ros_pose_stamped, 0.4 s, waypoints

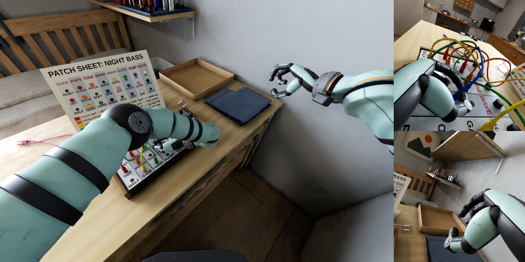R 545 -240 1097, 44 52 -73, 83 5 55, 13, tips 14 22 91, 14 57 91, 5 37 62. L 531 125 875, 59 70 -41, 78 -63 5, 1, tips 15 -29 90, 18 -47 92, 6 -38 53. Base. Head -3 38. Camera 171 -6 1323, 67 -4 -74, -5 -100 1
right_pose: {position: {x: 0.5451, y: -0.2401, z: 1.0971}, orientation: {x: 0.581, y: 0.726, z: 0.368, w: 0.011}}
right_gripper: {position: 0.0127}
right_thumb: {thumb_x: 0.0142, thumb_y: 0.0217, thumb_z: 0.0907}
right_index: {index_x: 0.0142, index_y: 0.0573, index_z: 0.0913}
right_middle: {middle_x: 0.0052, middle_y: 0.0368, middle_z: 0.0622}
left_pose: {position: {x: 0.5308, y: 0.1253, z: 0.8754}, orientation: {x: -0.750, y: -0.374, z: -0.500, w: 0.217}}
left_gripper: {position: 0.0014}
left_thumb: {thumb_x: 0.0152, thumb_y: -0.0287, thumb_z: 0.0904}
left_index: {index_x: 0.0176, index_y: -0.0470, index_z: 0.0922}
left_middle: {middle_x: 0.0056, middle_y: -0.0384, middle_z: 0.0529}
base: {forward: 0.0000, left: 0.0000, turn_left: 0.000}
head: {pan: -0.047, tilt: 0.655}

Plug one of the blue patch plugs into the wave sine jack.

right_pose: {position: {x: 0.5453, y: -0.2403, z: 1.0970}, orientation: {x: 0.581, y: 0.726, z: 0.368, w: 0.011}}
right_gripper: {position: 0.0129}
right_thumb: {thumb_x: 0.0139, thumb_y: 0.0215, thumb_z: 0.0900}
right_index: {index_x: 0.0139, index_y: 0.0571, index_z: 0.0912}
right_middle: {middle_x: 0.0052, middle_y: 0.0369, middle_z: 0.0624}
left_pose: {position: {x: 0.5299, y: 0.1314, z: 0.8712}, orientation: {x: -0.750, y: -0.374, z: -0.500, w: 0.217}}
left_gripper: {position: 0.0001}
left_thumb: {thumb_x: 0.0168, thumb_y: -0.0380, thumb_z: 0.0861}
left_index: {index_x: 0.0174, index_y: -0.0380, index_z: 0.0869}
left_middle: {middle_x: 0.0057, middle_y: -0.0379, middle_z: 0.0523}
head: {pan: -0.045, tilt: 0.655}
